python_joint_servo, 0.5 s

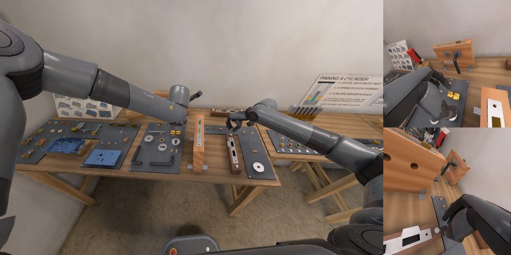R joints 37 69 -45 100 77 -47 -3, 620 -274 94, 0 0 -100, 80 60 0, 11, tips 17 33 124, 25 61 124, 6 61 125, -13 40 67. L joints 115 38 -120 104 72 -56 135, 627 11 178, 6 -22 -97, -82 -56 7, 27, tips 17 -16 123, 26 -76 125, 6 -44 75, -13 -40 67. Torso joints 705. Base. Camera 131 -6 613, 70 -5 -71, -7 -100 0
right.servo_j([0.652, 1.211, -0.788, 1.754, 1.348, -0.822, -0.058])
right.gripper.move(0.011)
right.move_thumb(0.017, 0.033, 0.124)
right.move_index(0.025, 0.061, 0.124)
right.move_middle(0.006, 0.061, 0.125)
right.move_ring(-0.013, 0.040, 0.067)
left.servo_j([2.004, 0.667, -2.092, 1.819, 1.265, -0.975, 2.364])
left.gripper.move(0.027)
left.move_thumb(0.017, -0.016, 0.123)
left.move_index(0.026, -0.076, 0.125)
left.move_middle(0.006, -0.044, 0.075)
left.move_ring(-0.013, -0.040, 0.067)
torso.move(0.705)
base.move(0.000, 0.000, 0.000)

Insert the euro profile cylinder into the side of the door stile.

right.gripper.move(0.012)
right.move_ring(-0.013, 0.040, 0.066)
left.servo_j([1.749, 0.789, -2.181, 1.691, 0.804, -0.505, 2.275])
left.move_middle(0.006, -0.043, 0.075)
